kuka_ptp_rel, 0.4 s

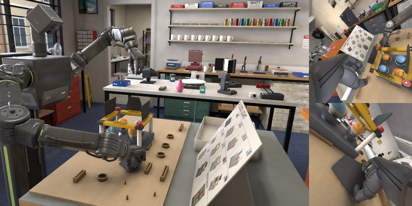R joints 64 47 -75 68 128 -47 -76, 615 -212 21, 19 26 -95, 35 88 32, 26, tips 13 13 91, 14 64 92, 5 37 53, -8 34 48, -18 34 44. L joints 141 40 -119 106 112 -54 26, 501 98 329, 0 0 -100, -82 57 0, 19, tips 13 -24 105, 20 -55 105, 5 -55 105, -9 -34 55, -18 -33 49. Torso joints 734. Base. Camera 860 -964 476, -23 94 -26, 97 25 3

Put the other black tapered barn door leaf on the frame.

R: PTP_REL {A1 1.13, A2 1.30, A3 -0.02, A4 2.03, A5 -0.65, A6 -0.32, A7 2.00}
R: GRIP(10.5)
R: SET_thumb({thumb_x 1.2, thumb_y -0.4, thumb_z -0.1})
R: SET_ring({ring_x -1.0, ring_y 0.9, ring_z -0.9})
L: GRIP(19.0)
